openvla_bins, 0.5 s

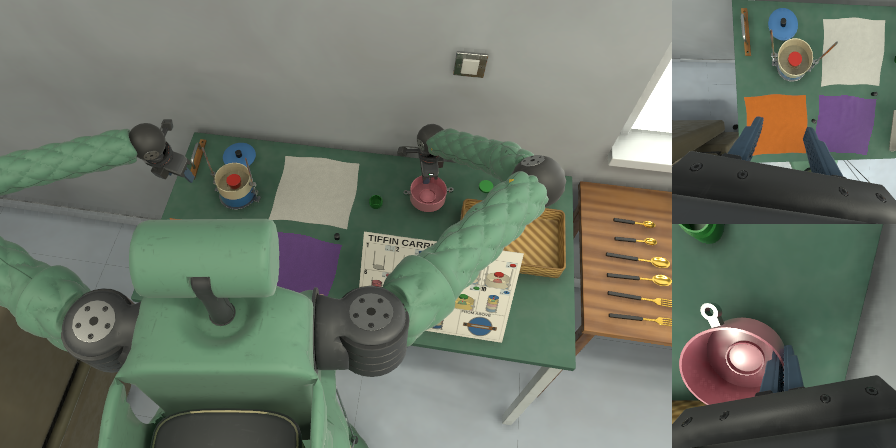R 293 -147 1963, 5 51 86, -5 -86 51, 3. L -426 -136 1644, 14 30 94, 92 32 -24, 56. Base. Camera 1672, -5 -51 -86

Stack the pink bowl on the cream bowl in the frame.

94 93 71 129 130 133 0 128 128 127 128 128 128 130 128 128 128
